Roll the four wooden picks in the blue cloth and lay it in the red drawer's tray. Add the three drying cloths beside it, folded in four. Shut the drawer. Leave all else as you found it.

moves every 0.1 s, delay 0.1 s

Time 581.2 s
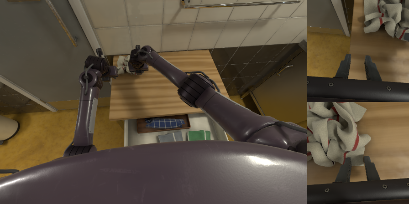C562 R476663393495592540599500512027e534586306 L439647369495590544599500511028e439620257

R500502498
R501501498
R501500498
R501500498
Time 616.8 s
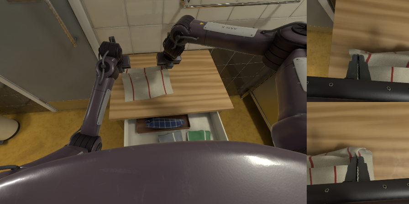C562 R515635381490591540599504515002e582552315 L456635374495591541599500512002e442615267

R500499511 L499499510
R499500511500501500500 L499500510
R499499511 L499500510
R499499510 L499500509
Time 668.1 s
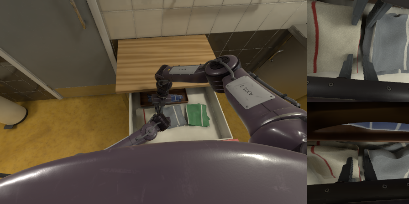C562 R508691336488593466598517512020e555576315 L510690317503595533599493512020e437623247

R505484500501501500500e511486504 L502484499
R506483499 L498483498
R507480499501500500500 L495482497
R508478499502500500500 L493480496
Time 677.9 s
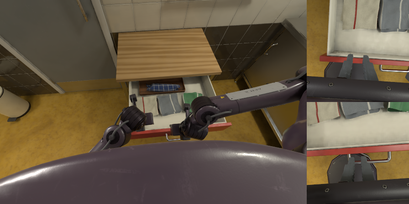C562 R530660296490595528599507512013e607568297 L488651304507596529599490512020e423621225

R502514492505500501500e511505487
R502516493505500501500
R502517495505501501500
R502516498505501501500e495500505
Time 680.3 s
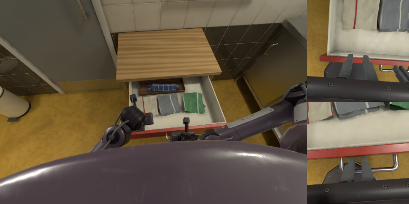C562 R531678297489589544599506512013e608577292 L488651304507596529599490512020e423621225

R498499511502500500500e503502495
R498499512502500500500e503503495
R498499512502500500500e502503496
R498499513502500500500
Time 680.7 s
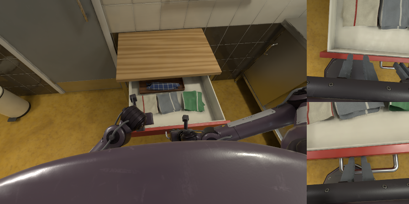C562 R531677302489588545599506512013e610578290 L488651304507596529599490512020e423621226

R498499515502500500500
R498499516502500500500
R498499517503500500500
R497499517
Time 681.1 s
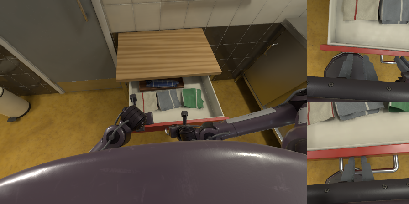C562 R530678308489587547599506512013e610578290 L488651304507596529599490512020e423621226

R497499518502500500500
R497499519502500500500
R497499519503500500500
R497499520e494500506
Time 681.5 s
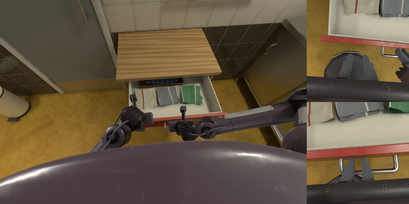C562 R529678316489586549599506512013e609579290 L488651304507596529599490512020e423621226

R497499520502500500500
R496499521502501500500
R496499520502500500500
R497499519502500500500
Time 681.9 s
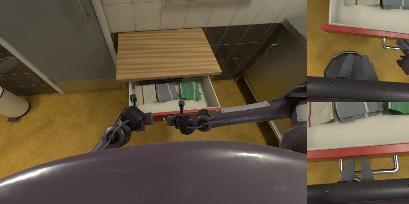C562 R528678324489585552599505512013e607579292 L488651304507596529599490512020e423621225

R497498519503500500500
R497498519
R497498519502500500500e493500507
R497499519502500500500
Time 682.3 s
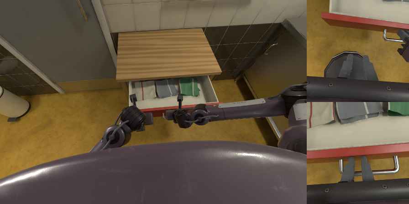C562 R527678332489584554599505512013e605579294 L488651304507596529599490512020e423621225

R497499519502500500500
R497498518503500499500
R497498516
R497498516
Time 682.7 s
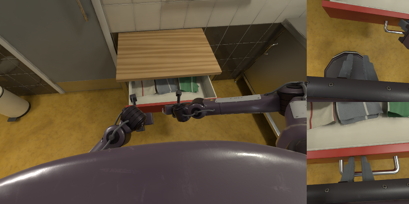C562 R526678340490582556599503512013e603580295 L488651304507596529599490512020e423621225

R497498516
R497499516501500500500
R497499516e493499507
R497499515501500500500
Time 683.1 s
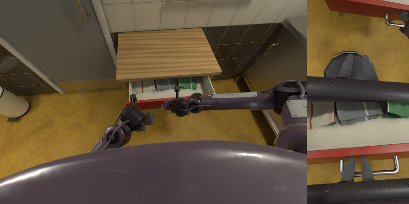C562 R525678347490582557599503512013e601580297 L488651304507596529599490512020e423621225

R497499515
R498499515501500500500
R498499515
R498499515
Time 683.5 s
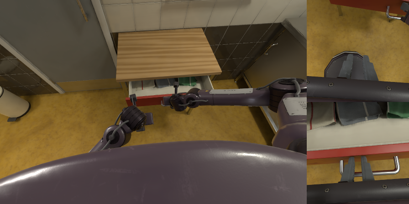C562 R524678354490581557599503512013e598581299 L488651304507596529599490512020e423621225

R498499515501500500500
R498499514
R497498514
R497498514501500500500e492498507
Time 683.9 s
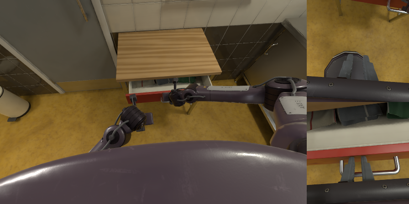C562 R524678361491581558599503512013e596581301 L488651304507596529599490512020e423621225

R498498515
R498499515
R498499515501499499500
R498499514
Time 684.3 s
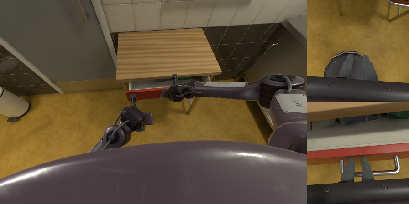C562 R523678367491581558599503512013e593581303 L488651304507596529599490512020e423621225

R498498514501500500500
R498498514
R498499514501500500500
R498499513
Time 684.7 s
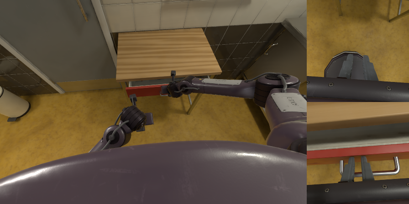C562 R522678374491581559599502512013e590582304 L488651304507596529599490512020e423621225

R498499511501500500500
R498499508
R498499505501500500500
R499499502
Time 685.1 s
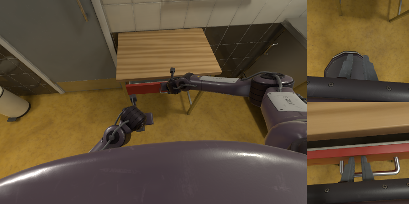C562 R522678378491580559599502512013e588582305 L488651304507596529599490512020e423621225

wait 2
R500499500
R500499501
R499499503e496497503
R499499504
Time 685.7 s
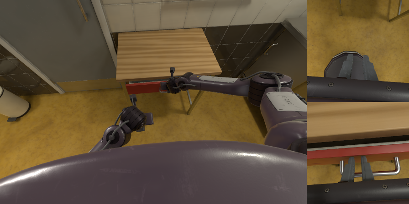C562 R521678379491580559599502512013e587582306 L488651304507596529599490512020e423621225

R499499504
R499499504
R499499505
R499499505
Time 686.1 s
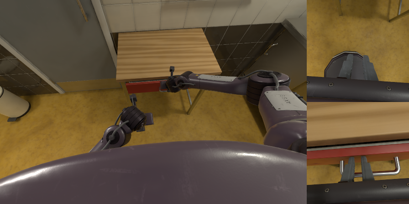C562 R521678381491580560599502512013e586582306 L488651304507596529599490512020e423621225

R499499505
R499499505
R499498505
R499498505
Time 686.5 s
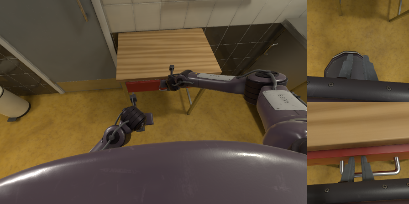C562 R521678383491580559599502512013e584582307 L488651304507596529599490512020e423621225

R499499505
R499499505
R500499505
R500499505
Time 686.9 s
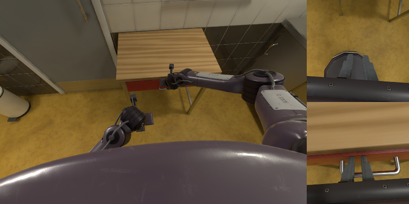C562 R521678386491580559599502512013e583582307 L488651304507596529599490512020e423621225

R500499505
R500499505
R500498505
R500498506
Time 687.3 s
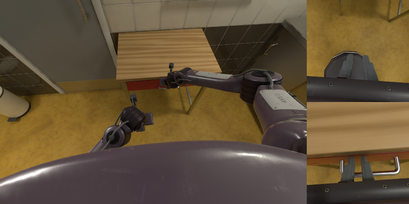C562 R521678387491580559599502512013e582583308 L488651304507596529599490512020e423621226

hold
R500499500501500500500
hold
hold
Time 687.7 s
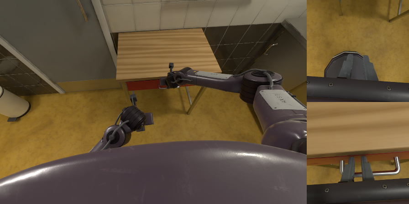C562 R521678387491580559599502512013e582583307 L488651304507596529599490512020e423621225

hold
hold
hold
R500498498501500499540 L500500499500500500540
R500498494501500499540 L500500499500500500540
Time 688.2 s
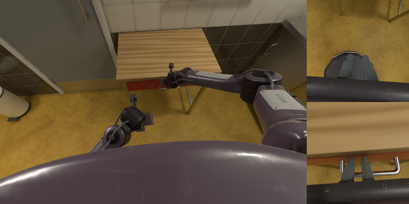C562 R521678387491580559599502512013e582583307 L488651304507596529599490512020e423621225

R500497489500500500540 L500499499500500500540
R500496484499500500540 L500499499500500500540
R502494482500500500540 L500499499500500500540
R503494479499500500540 L499500499500500500540
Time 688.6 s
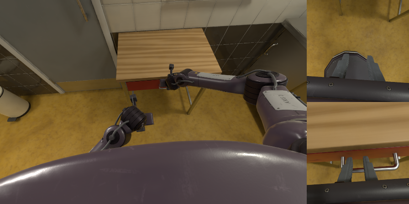C562 R521676382491580559599502512036e587582306 L488651304507596528599490512051e423621225

R506493478498500499540 L499500499501500500529
R507492478497500500535e513493496 L500499499
R508491476495500500500 L500499499500500500500
R508489474494500500500
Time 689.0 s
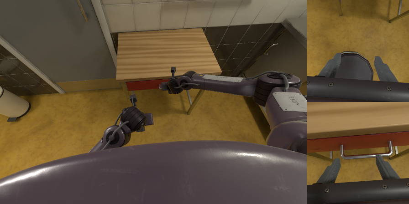C562 R524673372492582556599502512088e594579303 L488651304507595529599490512084e422621225

R510487472494500500500
R511486472495500500500
R512484471495500500500
R512483470494500500500e517488491
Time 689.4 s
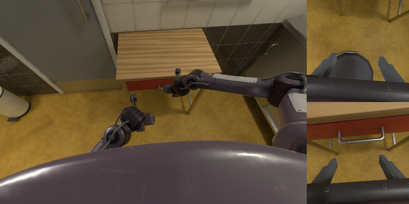C562 R528667360491587549599503512088e602576298 L488651304507596529599490512088e423621225

R512483471495500500500e517487491
R512485474495500500500
R510488479496500500500
R507491485497500500500
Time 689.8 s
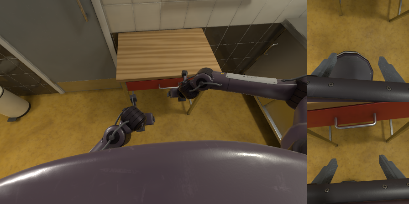C562 R534660348491590542599504512088e609571294 L488651304507596529599490512088e423621225

R503495492
hold
R499499499
hold
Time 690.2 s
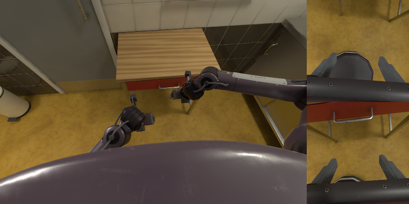C562 R536659345491591540599505512088e610571293 L488651304507596529599490512088e423621225

hold
hold
hold
hold
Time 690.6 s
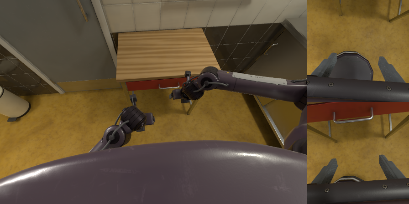C562 R536659345491591540599505512088e610571293 L488651304507596529599490512088e423621225

hold
hold
hold
hold
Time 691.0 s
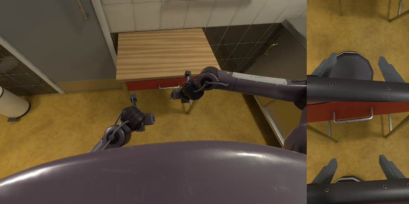C562 R536659345491591540599505512088e610571293 L488651304507596529599490512088e423621225

done
